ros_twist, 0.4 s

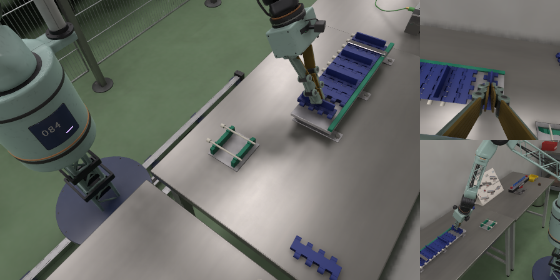R 719 550 103, 51 0 -86, 2 -100 1, 5. Camera 938 -114 779, -44 41 -80, 76 64 -8

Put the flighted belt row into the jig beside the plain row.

twist: {linear: {x: 0.002, y: 0.009, z: -0.006}, angular: {x: -0.01, y: -0.01, z: -0.01}}
gripper: {position: 0.000}
